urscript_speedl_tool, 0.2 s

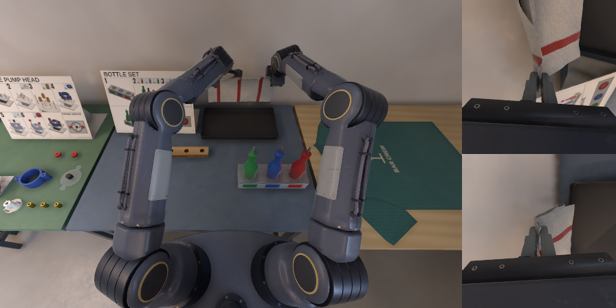R 185 469 741, 0 73 69, 0 69 -73, 7. L -88 468 741, -24 69 69, -22 65 -73, 7. Base. Head 0 55. Camera 734, 0 82 57, 100 0 0

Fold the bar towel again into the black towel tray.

speedl(in_tool([-0.001, -0.011, 0.234, 0.42, 0.00, 0.00]), a=5) # right
rq_move(243) # right
speedl(in_tool([0.052, -0.015, 0.230, 0.40, 0.00, 0.01]), a=5) # left
rq_move(241) # left
set_base([0.000, 0.000, 0.00])
set_head([0.00, 0.00])
